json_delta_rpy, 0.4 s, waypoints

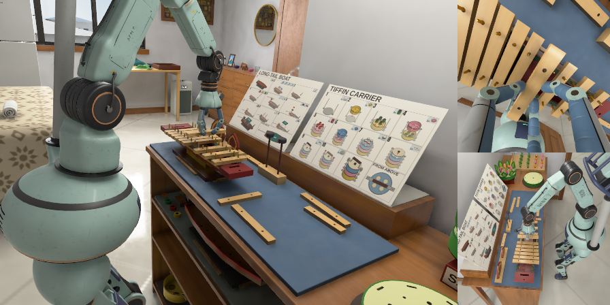R 389 165 161, 0 -1 -100, 2 -100 1, 29, tips 0 -24 147, 19 11 146, -19 12 147. Base. Camera -144 -860 501, 49 80 -34, 86 -50 7

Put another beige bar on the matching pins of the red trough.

{"arm": {"position": {"x": 0.6, "y": 3.4, "z": -6.7}, "rotation": {"roll": 0.4, "pitch": -0.1, "yaw": -0.3}, "grip": 0.10, "thumb": {"thumb_x": 0.0, "thumb_y": 10.7, "thumb_z": -3.9}, "index": {"index_x": -2.7, "index_y": -6.4, "index_z": -2.6}, "middle": {"middle_x": 1.2, "middle_y": -5.9, "middle_z": -1.5}}, "base": {"forward": 0.1, "left": 0.4, "turn_left": 0.0}}
